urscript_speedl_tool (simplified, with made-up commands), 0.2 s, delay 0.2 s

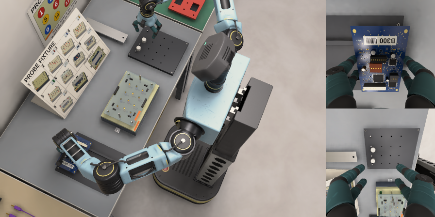R -16 1494 966, 0 100 0, 91 0 -42, 67, tips 18 -41 131, 19 41 131, -19 41 131, -19 -41 131. L -338 1665 421, 0 100 0, -90 0 43, 95, tips 19 54 131, 19 -57 131, -19 -57 131, -19 55 131. Base. Camera 1672, 4 93 36, 100 -4 0

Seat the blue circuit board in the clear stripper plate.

right: speedl(in_tool([0.000, 0.000, 0.000, 0.00, 0.00, 0.00]), a=5)
right: rq_move(103)
right: set_thumb([0.000, 0.000, 0.000])
right: set_index([0.000, 0.000, 0.000])
right: set_middle([0.000, 0.000, 0.000])
right: set_ring([0.000, 0.000, 0.000])
left: speedl(in_tool([-0.132, -0.047, -0.171, 0.00, 0.00, 0.00]), a=5)
left: rq_move(72)
left: set_thumb([0.000, 0.000, 0.000])
left: set_index([0.000, 0.000, 0.000])
left: set_middle([0.000, 0.000, 0.000])
left: set_ring([0.000, 0.000, 0.000])
set_base([0.000, 0.000, 0.00])
